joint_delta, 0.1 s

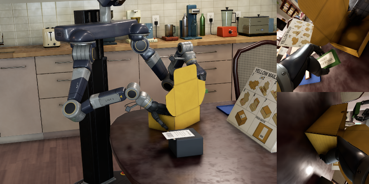R joints 55 34 -80 102 45 -58 -76, 515 -98 772, 67 -9 -74, -1 99 -13, 5, tips 12 37 123, 21 57 124, 4 57 124, -12 56 121, -28 57 109. L joints 49 40 -46 115 40 -98 -5, 469 215 888, 5 6 -100, -90 44 -2, 52, tips 15 -12 124, 23 -78 125, 6 -79 125, -10 -42 56, -22 -41 51. Torso joints 485. Base. Camera 1571 -1430 1368, -66 71 -24, 74 67 -4

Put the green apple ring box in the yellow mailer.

R510491490489497513483495t505517494i499492497m500499499r500500500l500500500 L504501500507550506431485t500487499i499506499m500506499r500500500l500500500 B500500500
